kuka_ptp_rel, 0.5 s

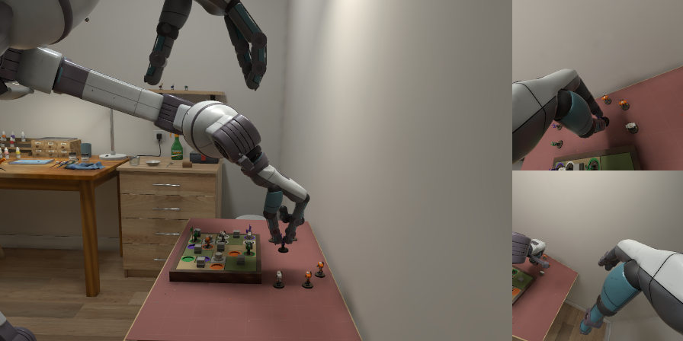R joints 83 43 -27 123 54 -114 45, 653 -234 1214, 0 0 -100, 100 0 0, 119, tips 21 -14 152, 30 130 154, 6 130 155. L joints 93 27 -84 93 35 -81 82, 809 15 877, 0 0 -100, -97 -22 0, 0, tips 21 -40 154, 25 -65 155, 9 -55 87. Torso joints 473. Base. Camera 726 -764 1181, 1 98 -19, 100 -1 3

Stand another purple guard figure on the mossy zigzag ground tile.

L: PTP_REL {A1 1.16, A2 5.46, A3 -0.57, A4 10.08, A5 5.63, A6 0.95, A7 -7.52}
